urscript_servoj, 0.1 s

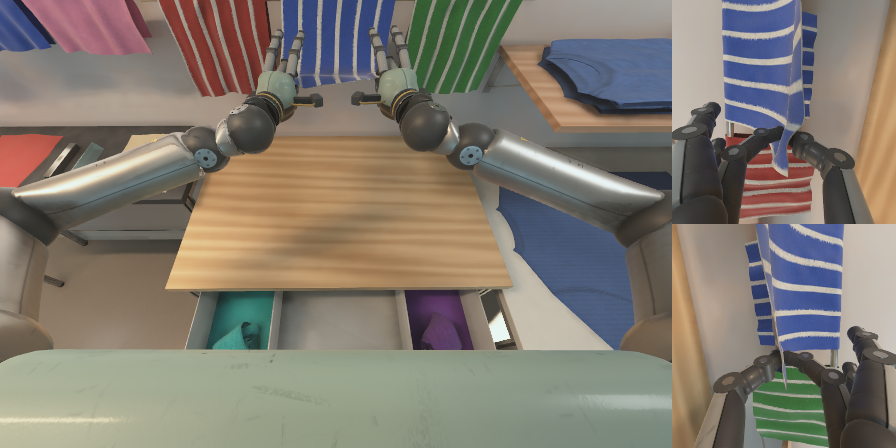R joints 64 46 -72 117 4 -57 73, 714 -97 1147, 97 21 -15, 15 2 99, 0, tips 0 -8 143, 23 78 145, 0 4 143, -23 78 145. L joints 65 45 -75 117 6 -57 73, 714 95 1142, 97 -20 -15, -15 0 -99, 0, tips 0 7 142, 23 -78 145, 0 -5 144, -23 -78 145. Torso joints 738. Base. Head 0 57. Camera 132 0 1450, 53 0 -85, 0 -100 0
servoj([1.1234, 0.7976, -1.2644, 2.0381, 0.0639, -0.9882, 1.2758]) # right
rq_move(255) # right
set_thumb([0.000, -0.008, 0.143]) # right
set_index([0.023, 0.078, 0.145]) # right
set_middle([0.000, 0.004, 0.143]) # right
set_ring([-0.023, 0.078, 0.145]) # right
servoj([1.1371, 0.7925, -1.3021, 2.0345, 0.1018, -1.0010, 1.2805]) # left
rq_move(255) # left
set_thumb([0.000, 0.007, 0.142]) # left
set_index([0.023, -0.078, 0.145]) # left
set_middle([0.000, -0.005, 0.144]) # left
set_ring([-0.023, -0.078, 0.145]) # left
set_torso([0.738])
set_base([0.000, 0.000, 0.0000])
set_head([0.0014, 1.0014])

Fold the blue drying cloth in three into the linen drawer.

servoj([1.1239, 0.8002, -1.2649, 2.0449, 0.0666, -0.9923, 1.2740]) # right
set_thumb([0.000, 0.016, 0.128]) # right
set_middle([0.000, -0.029, 0.119]) # right
servoj([1.1367, 0.7950, -1.3009, 2.0413, 0.1009, -1.0055, 1.2814]) # left
set_thumb([0.000, -0.015, 0.128]) # left
set_middle([0.000, 0.030, 0.118]) # left
set_base([-0.037, 0.000, 0.0000])
set_head([0.0014, 0.9999])
